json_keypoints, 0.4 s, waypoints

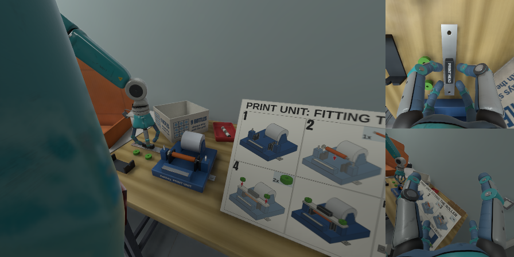R 430 -166 422, 40 91 -7, 85 -40 -36, 126, tips 0 -73 123, 72 0 123, 0 72 123, -72 0 123. L 243 557 38, 1 0 -100, 22 97 0, 40, tips 0 27 123, 27 0 123, 0 -27 123, -26 0 123. Base. Head 54 27. Camera 129 74 334, 52 72 -46, 81 -59 0
{"right": {"points": [382.4, -276.0, 430.3, 368.3, -137.4, 447.9, 491.9, -195.1, 395.7], "thumb": [0.0, -72.6, 123.2], "index": [72.4, 0.0, 123.3], "middle": [0.0, 72.4, 123.3], "ring": [-72.4, 0.0, 123.3]}, "left": {"points": [242.0, 557.0, 157.8, 249.7, 586.4, 37.9, 236.3, 528.0, 37.7], "thumb": [0.0, 26.8, 122.7], "index": [26.6, 0.0, 122.6], "middle": [0.0, -26.6, 123.1], "ring": [-26.1, 0.0, 122.9]}, "base": [0.0, 0.0, 0.000], "head": [0.944, 0.476]}

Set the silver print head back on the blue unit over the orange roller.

{"left": {"points": [241.5, 557.8, 143.4, 247.2, 579.3, 23.5, 237.7, 536.9, 23.4], "thumb": [0.0, 18.1, 122.1], "index": [18.4, 0.0, 120.7], "middle": [0.0, -16.6, 120.8], "ring": [-16.3, 0.0, 121.8]}, "head": [0.941, 0.473]}
